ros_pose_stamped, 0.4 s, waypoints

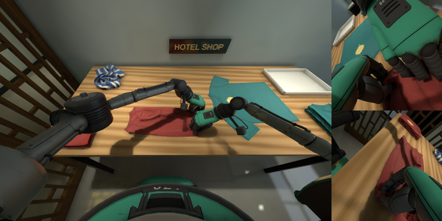R 369 -163 817, 0 4 -100, -1 100 4, 1, tips 17 42 122, 22 59 125, 4 59 125, -13 54 122, -28 56 109. L 477 -165 817, 1 -5 -100, -1 100 -5, 2, tips 16 -44 121, 21 -61 125, 4 -59 125, -12 -55 122, -28 -57 110. Base. Head 0 48. Camera 115 0 1323, 60 0 -80, 0 -100 0
right_pose: {position: {x: 0.3693, y: -0.1628, z: 0.8166}, orientation: {x: 0.004, y: -1.000, z: -0.019, w: 0.001}}
right_gripper: {position: 0.0015}
right_thumb: {thumb_x: 0.0167, thumb_y: 0.0422, thumb_z: 0.1219}
right_index: {index_x: 0.0219, index_y: 0.0587, index_z: 0.1252}
right_middle: {middle_x: 0.0045, middle_y: 0.0585, middle_z: 0.1250}
right_ring: {ring_x: -0.0130, ring_y: 0.0543, ring_z: 0.1222}
right_little: {little_x: -0.0276, little_y: 0.0557, little_z: 0.1094}
left_pose: {position: {x: 0.4773, y: -0.1646, z: 0.8170}, orientation: {x: -0.005, y: 1.000, z: -0.024, w: 0.003}}
left_gripper: {position: 0.0016}
left_thumb: {thumb_x: 0.0165, thumb_y: -0.0437, thumb_z: 0.1211}
left_index: {index_x: 0.0208, index_y: -0.0615, index_z: 0.1252}
left_middle: {middle_x: 0.0036, middle_y: -0.0591, middle_z: 0.1249}
left_ring: {ring_x: -0.0122, ring_y: -0.0549, ring_z: 0.1219}
left_little: {little_x: -0.0276, little_y: -0.0566, little_z: 0.1095}
base: {forward: 0.0000, left: 0.0000, turn_left: 0.000}
head: {pan: 0.001, tilt: 0.839}

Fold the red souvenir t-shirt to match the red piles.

right_pose: {position: {x: 0.3693, y: -0.1550, z: 0.8454}, orientation: {x: 0.005, y: -1.000, z: -0.010, w: 0.003}}
right_gripper: {position: 0.0000}
right_thumb: {thumb_x: 0.0178, thumb_y: 0.0602, thumb_z: 0.1139}
right_index: {index_x: 0.0199, index_y: 0.0448, index_z: 0.1202}
right_middle: {middle_x: 0.0047, middle_y: 0.0519, middle_z: 0.1225}
right_ring: {ring_x: -0.0129, ring_y: 0.0533, ring_z: 0.1220}
right_little: {little_x: -0.0276, little_y: 0.0547, little_z: 0.1094}
left_pose: {position: {x: 0.4791, y: -0.1557, z: 0.8494}, orientation: {x: -0.005, y: 1.000, z: -0.027, w: 0.000}}
left_gripper: {position: 0.0000}
left_thumb: {thumb_x: 0.0176, thumb_y: -0.0580, thumb_z: 0.1148}
left_index: {index_x: 0.0201, index_y: -0.0467, index_z: 0.1201}
left_middle: {middle_x: 0.0040, middle_y: -0.0528, middle_z: 0.1226}
left_ring: {ring_x: -0.0122, ring_y: -0.0539, ring_z: 0.1219}
left_little: {little_x: -0.0276, little_y: -0.0556, little_z: 0.1095}
base: {forward: 0.0000, left: -0.0001, turn_left: 0.000}
